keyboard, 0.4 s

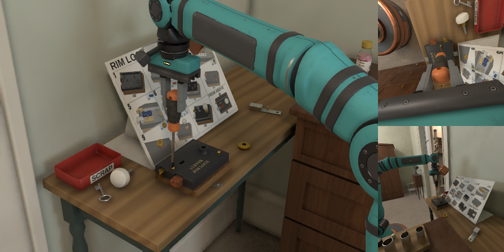R -30 498 967, 0 100 0, -81 -1 59, 31. Base. Camera 725, 0 50 87, 100 -1 0

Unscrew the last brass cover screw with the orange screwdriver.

> f4 s4 e47 x8
